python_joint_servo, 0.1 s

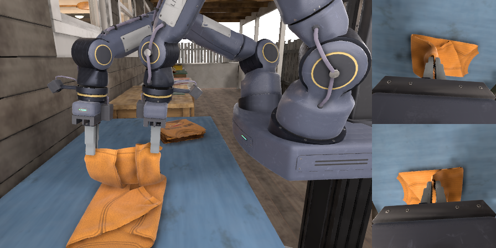R joints -21 74 23 56 -47 63 -126, 573 122 151, 12 5 -99, 0 -100 -5, 7. L joints -24 36 -16 117 -17 25 25, 419 124 152, 10 -8 -99, 0 100 -8, 4. Torso joints 582. Base. Camera 359 650 363, -3 -96 -28, -100 4 -2
right.servo_j([-0.374, 1.295, 0.408, 0.971, -0.819, 1.105, -2.204])
right.gripper.move(0.007)
left.servo_j([-0.424, 0.636, -0.283, 2.047, -0.290, 0.442, 0.443])
left.gripper.move(0.004)
torso.move(0.582)
base.move(0.000, 0.000, 0.000)

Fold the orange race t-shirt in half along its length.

right.servo_j([-0.403, 1.338, 0.391, 0.951, -0.837, 1.059, -2.167])
right.gripper.move(0.008)
left.servo_j([-0.342, 0.650, -0.274, 2.076, -0.299, 0.357, 0.386])
left.gripper.move(0.003)
